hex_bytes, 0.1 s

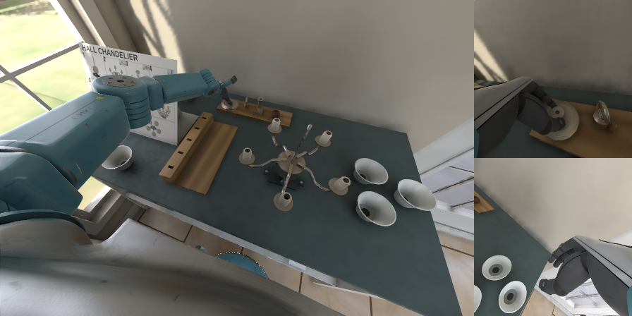R 526 199 197, 0 100 0, 35 0 94, 38, tips 15 20 124, 21 73 125, 4 73 125. L -39 469 655, 44 88 16, 33 0 -94, 11, tips 15 -27 124, 15 -63 125, 6 -44 72. Base. Head 20 56. Camera 506, 0 83 56, 100 0 0

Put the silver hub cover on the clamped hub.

8008008008008008009928008008008008008008008008008207FD7BF800800800FFF800800800800800800800800800800800800800800
